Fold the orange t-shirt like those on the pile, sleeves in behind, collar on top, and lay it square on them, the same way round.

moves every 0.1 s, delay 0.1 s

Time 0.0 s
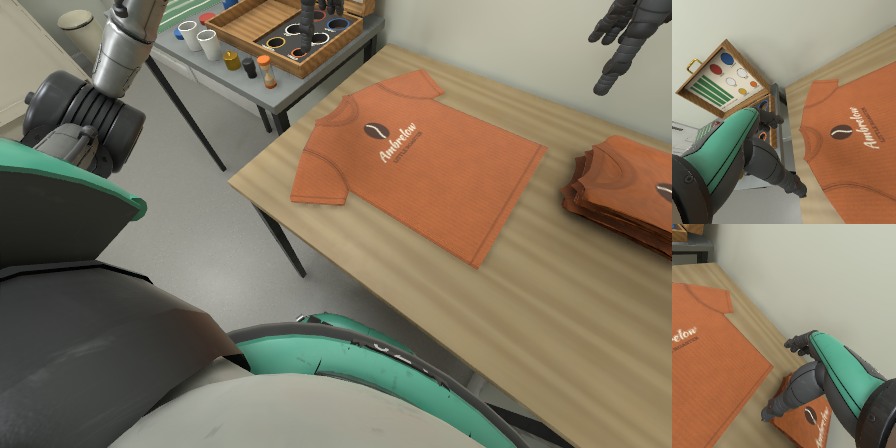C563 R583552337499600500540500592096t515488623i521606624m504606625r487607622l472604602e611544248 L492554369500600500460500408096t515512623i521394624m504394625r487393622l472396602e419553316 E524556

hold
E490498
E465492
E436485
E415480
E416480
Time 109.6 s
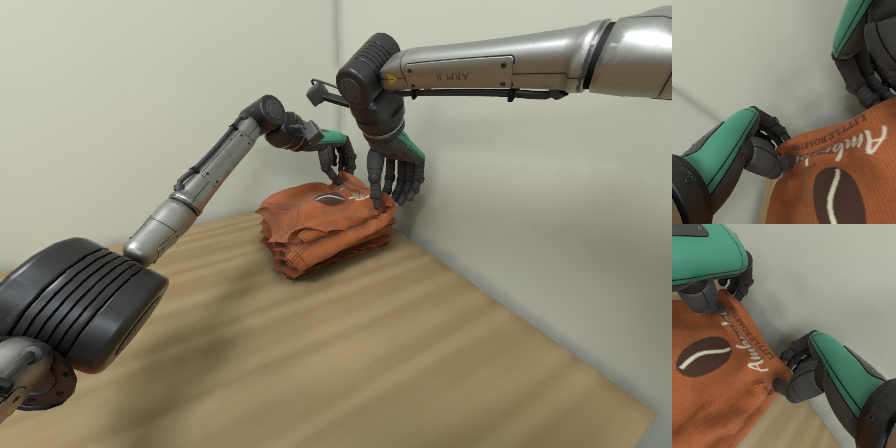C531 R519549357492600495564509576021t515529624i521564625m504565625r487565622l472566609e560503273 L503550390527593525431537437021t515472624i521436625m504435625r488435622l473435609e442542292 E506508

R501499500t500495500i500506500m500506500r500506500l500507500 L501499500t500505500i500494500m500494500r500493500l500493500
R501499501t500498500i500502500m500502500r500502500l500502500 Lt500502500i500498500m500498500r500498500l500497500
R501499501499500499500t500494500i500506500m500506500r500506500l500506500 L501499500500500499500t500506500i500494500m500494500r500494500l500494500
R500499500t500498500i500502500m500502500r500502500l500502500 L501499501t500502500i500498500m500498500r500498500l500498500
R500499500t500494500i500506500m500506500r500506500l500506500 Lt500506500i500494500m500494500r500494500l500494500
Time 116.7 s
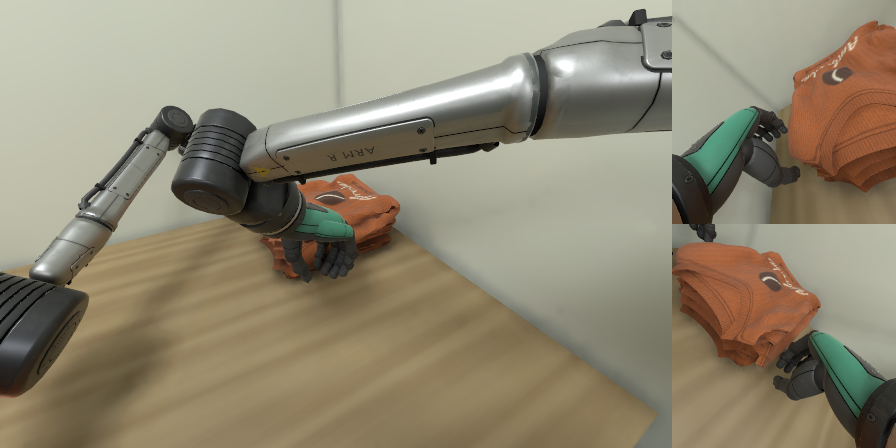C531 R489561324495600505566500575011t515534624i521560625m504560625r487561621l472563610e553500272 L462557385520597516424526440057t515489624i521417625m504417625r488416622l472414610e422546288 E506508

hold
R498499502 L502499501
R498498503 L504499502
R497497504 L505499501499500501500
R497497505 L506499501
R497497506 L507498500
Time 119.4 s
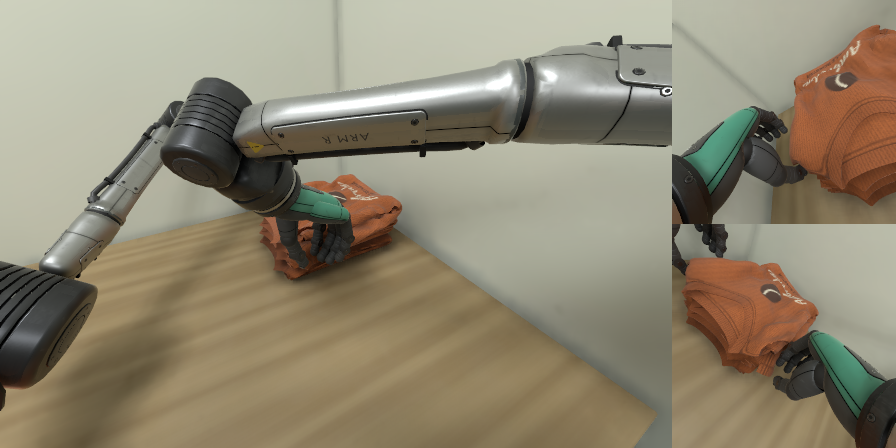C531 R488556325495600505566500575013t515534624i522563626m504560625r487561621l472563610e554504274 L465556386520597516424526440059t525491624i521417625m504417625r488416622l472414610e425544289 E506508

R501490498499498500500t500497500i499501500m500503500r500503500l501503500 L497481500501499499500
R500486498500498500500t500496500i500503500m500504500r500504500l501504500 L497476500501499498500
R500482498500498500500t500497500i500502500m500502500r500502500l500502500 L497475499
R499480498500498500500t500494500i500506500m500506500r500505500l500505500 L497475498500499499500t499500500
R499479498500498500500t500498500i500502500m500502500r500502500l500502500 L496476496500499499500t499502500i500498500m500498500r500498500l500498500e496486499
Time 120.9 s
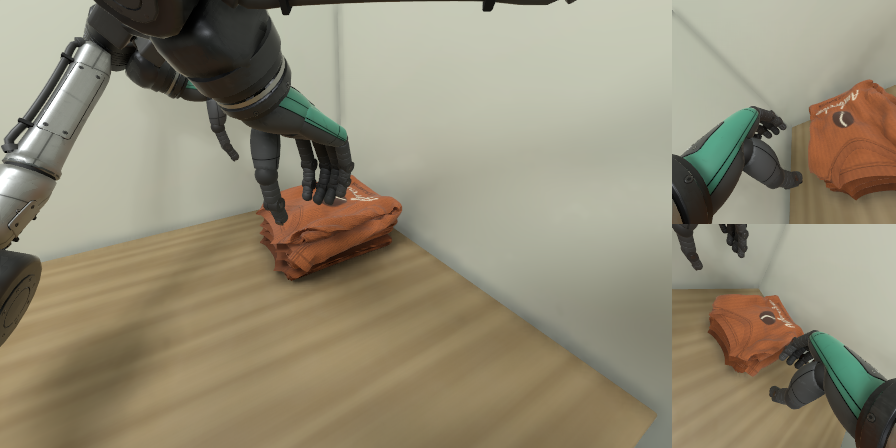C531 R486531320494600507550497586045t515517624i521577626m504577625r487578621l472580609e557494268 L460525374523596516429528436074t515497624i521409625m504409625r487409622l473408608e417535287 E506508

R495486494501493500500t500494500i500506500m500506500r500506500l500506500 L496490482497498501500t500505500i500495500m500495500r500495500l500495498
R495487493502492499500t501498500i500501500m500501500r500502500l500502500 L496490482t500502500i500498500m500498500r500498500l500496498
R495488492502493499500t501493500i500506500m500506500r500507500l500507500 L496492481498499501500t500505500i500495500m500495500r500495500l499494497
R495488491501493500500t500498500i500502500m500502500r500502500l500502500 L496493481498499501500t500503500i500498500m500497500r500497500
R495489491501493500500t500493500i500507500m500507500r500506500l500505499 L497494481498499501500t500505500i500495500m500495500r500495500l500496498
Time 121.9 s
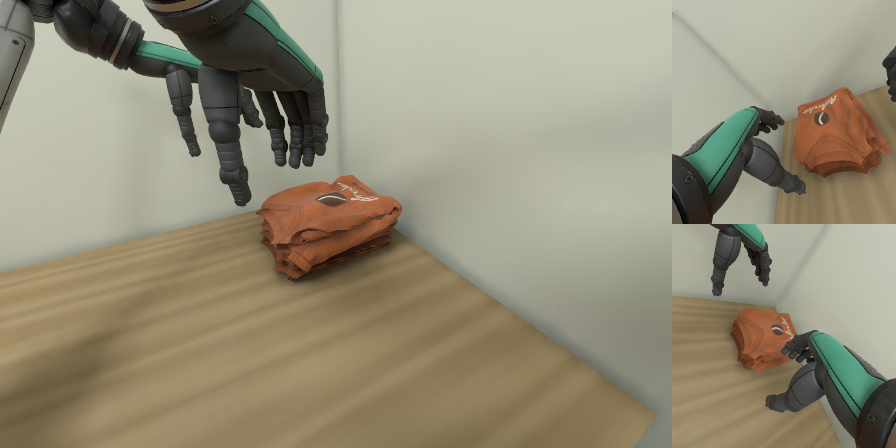C531 R481519313494599510529492595073t515503625i521591626m504591625r487591622l472593608e559490265 L456518355520597511431522431096t515509624i521397625m504397625r487396622l472399604e408538282 E506508

Rt500486498i500513498m500514500r501511500l500508496 Ll500498499
R498499499500499500500t500491498r501508500l499507496 L499500497l500499499
Rr500506500l499505497
R500500500 L500500500500499500500
Ll500501501
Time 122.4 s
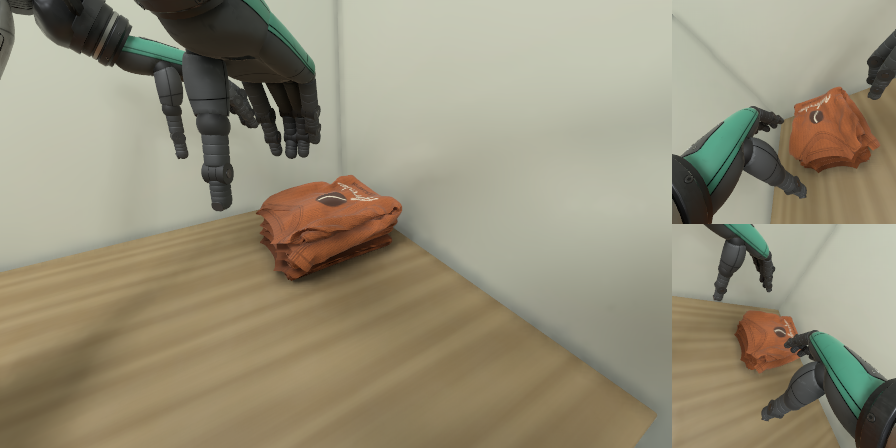C531 R480518311494599511525491596096t515488623i521605624m504606625r488605622l472601604e559489264 L456518352519598510431521431096t515513623i521395624m504393625r487393622l472396602e406538281 E506508

hold
Ll500501501
Ll500499499
hold
hold
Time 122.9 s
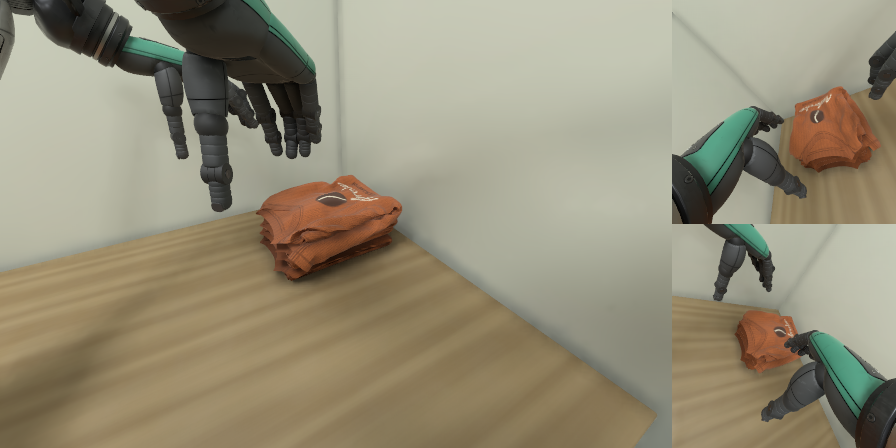C531 R480518311494599511525491596096t515488623i521605624m504606625r487607622l472602604e559489264 L456518352519598510432521430096t515513623i521395624m504393625r487393622l472397603e406538281 E506508

hold
hold
hold
hold
hold
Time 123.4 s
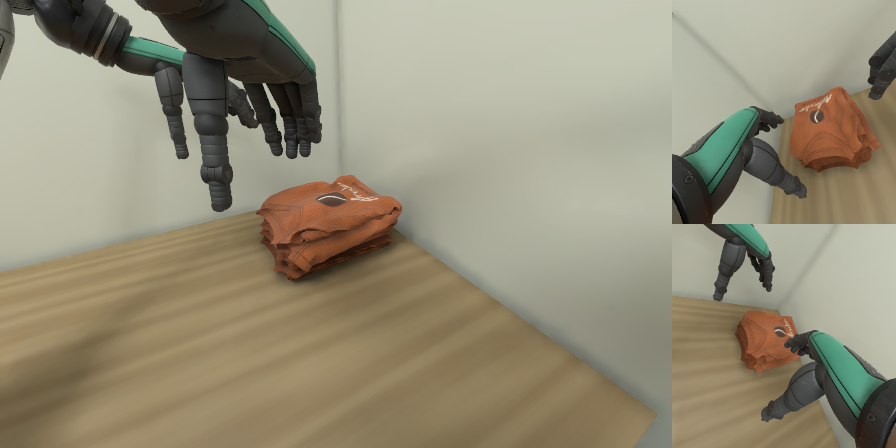C531 R480518311494599511525491596096t515488623i521605624m504606625r487607622l472602603e559489264 L456518352519598510432521430096t515513623i521395624m504393625r487393622l473399604e406538281 E506508

hold
hold
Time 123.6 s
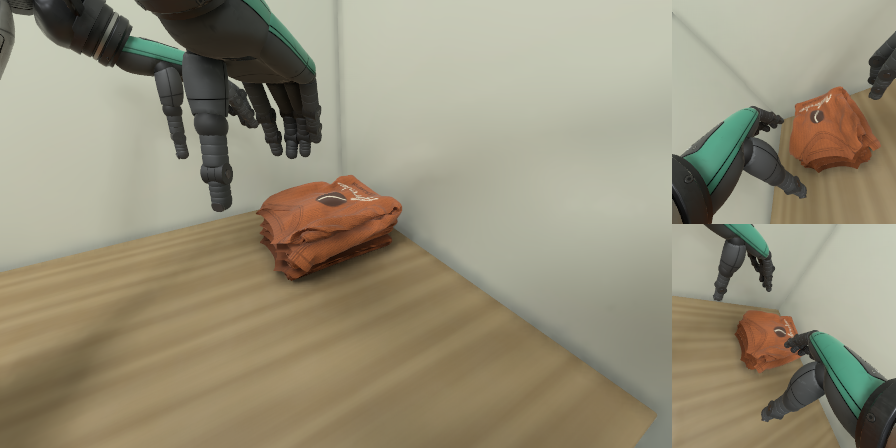C531 R480518311494599511525491596096t515488623i521605624m504606625r487607622l472602603e559489264 L456518352519598510432521430096t515513623i521395624m504393625r487393622l473399604e406538281 E506508

hold
hold
Rl500502499
hold
hold
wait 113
done
